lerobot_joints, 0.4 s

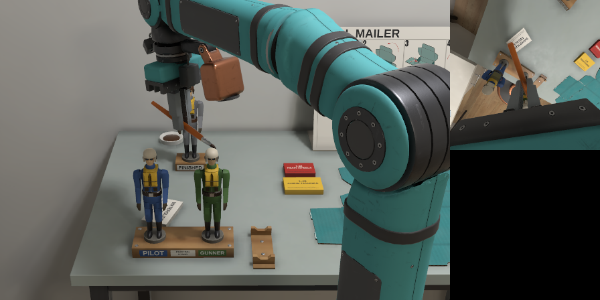R joints 9 -6 99 -2 93 163, 564 -88 229, -11 -1 -99, 14 -99 0, 10. Base. Camera -282 534 718, 67 -58 -46, -65 -76 0
{"j1.pos": 9.1, "j2.pos": -6.0, "j3.pos": 98.9, "j4.pos": -1.8, "j5.pos": 93.3, "j6.pos": 162.9, "grip.pos": 9, "forward.pos": 0.0, "left.pos": 0.0, "turn_left.pos": 0.0}

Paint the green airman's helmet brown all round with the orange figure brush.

{"j1.pos": 3.8, "j2.pos": -9.1, "j3.pos": 101.4, "j4.pos": -2.1, "j5.pos": 90.9, "j6.pos": 142.0, "grip.pos": 0, "forward.pos": 0.0, "left.pos": 0.0, "turn_left.pos": 0.0}
